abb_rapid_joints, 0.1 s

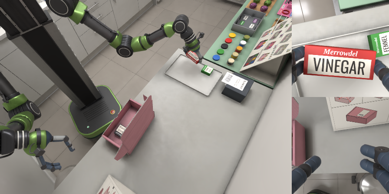R joints -1 36 105 56 -113 92, 664 -100 214, 49 22 -84, 38 -92 -2, 56, tips 0 -37 145, 12 36 146, -12 36 146. L joints 51 34 88 20 -83 129, 496 721 89, -1 29 -96, 100 4 0, 90, tips 0 53 145, 12 -54 147, -12 -54 147. Torso joints 556. Base. Camera 961 151 844, -46 21 -87, 55 83 -9
T_ROB_R: MoveAbsJ [-0.5,35.5,104.5,55.9,-113.3,92.3], vmax, fine, tool0;
T_ROB_R: g_MoveTo 55.7;
T_ROB_R: Set_thumb [0.0,-36.7,145.1];
T_ROB_R: Set_index [11.5,36.4,146.4];
T_ROB_R: Set_middle [-11.5,35.9,146.5];
T_ROB_L: MoveAbsJ [51.4,33.7,88.1,20.2,-82.9,129.2], vmax, fine, tool0;
T_ROB_L: g_MoveTo 89.8;
T_ROB_L: Set_thumb [0.0,52.7,145.3];
T_ROB_L: Set_index [11.5,-54.2,146.6];
T_ROB_L: Set_middle [-11.5,-54.3,146.8];
Set_torso [555.8];
Set_base [0.0,0.0,0.0];

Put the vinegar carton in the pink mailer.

T_ROB_R: MoveAbsJ [-0.5,35.5,104.6,55.9,-113.3,92.3], vmax, fine, tool0;
T_ROB_R: g_MoveTo 55.5;
T_ROB_R: Set_thumb [0.0,-36.9,145.1];
T_ROB_R: Set_index [11.5,36.5,146.4];
T_ROB_R: Set_middle [-11.5,36.2,146.7];
T_ROB_L: MoveAbsJ [49.9,30.7,97.4,24.1,-89.5,126.6], vmax, fine, tool0;
T_ROB_L: g_MoveTo 75.1;
T_ROB_L: Set_thumb [0.0,37.7,145.3];
T_ROB_L: Set_index [11.5,-40.8,147.3];
T_ROB_L: Set_middle [-11.5,-42.1,147.7];
